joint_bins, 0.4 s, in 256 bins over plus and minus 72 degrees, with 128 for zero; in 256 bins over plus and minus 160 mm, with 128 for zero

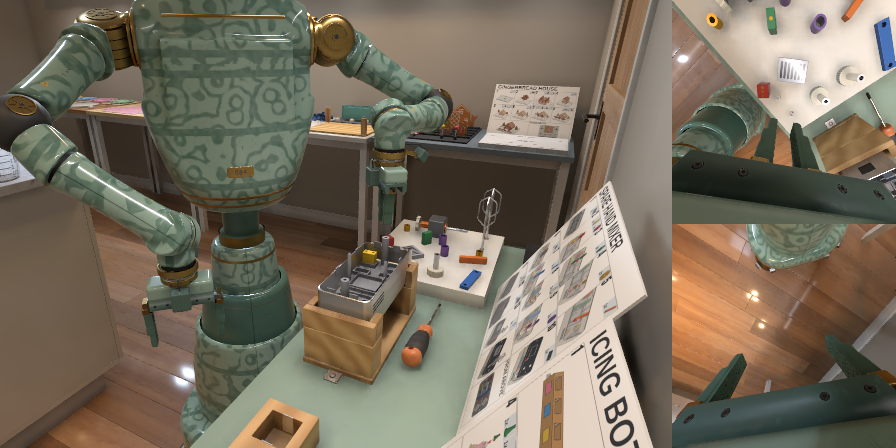R joints 71 25 -119 88 -131 62 -120, 386 -140 774, 0 0 -100, 0 100 0, 110. L joints 14 61 -33 131 94 -114 -5, 298 296 932, 0 -1 -100, 100 -7 0, 20. Torso joints 412. Base. Camera 1118 -67 1283, -88 27 -38, 29 96 0

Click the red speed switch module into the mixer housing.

128 128 128 128 128 128 128 255 100 137 138 130 107 152 131 46 128 128 128 128
